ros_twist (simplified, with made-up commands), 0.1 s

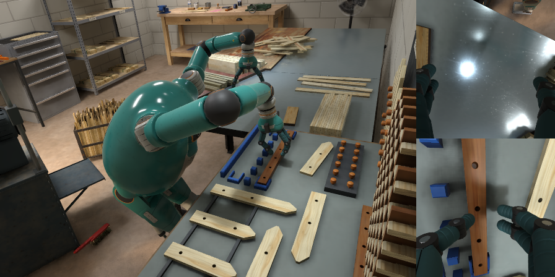R 488 -80 70, 22 -3 -98, 95 -23 22, 29, tips 0 -23 145, 12 23 146, -12 23 146. L 336 407 144, 0 0 -100, -100 -8 0, 126, tips 0 75 145, 12 -74 147, -12 -74 147. Base. Camera 498 -1038 691, -23 83 -50, 97 21 -9

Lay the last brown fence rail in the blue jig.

right_twist: {linear: {x: 0.116, y: -0.179, z: 0.070}, angular: {x: -0.37, y: -0.08, z: 0.72}}
right_gripper: {position: 0.053}
right_thumb: {thumb_x: 0.000, thumb_y: -0.044, thumb_z: 0.000}
right_index: {index_x: 0.000, index_y: 0.040, index_z: 0.000}
right_middle: {middle_x: 0.000, middle_y: 0.043, middle_z: 0.000}
left_twist: {linear: {x: 0.000, y: 0.000, z: 0.000}, angular: {x: 0.00, y: 0.00, z: 0.00}}
left_gripper: {position: 0.126}
left_thumb: {thumb_x: 0.000, thumb_y: 0.000, thumb_z: 0.000}
left_index: {index_x: 0.000, index_y: 0.000, index_z: 0.000}
left_middle: {middle_x: 0.000, middle_y: 0.000, middle_z: 0.000}
cmd_vel: {linear: {x: 0.000, y: 0.000}, angular: {z: 0.00}}
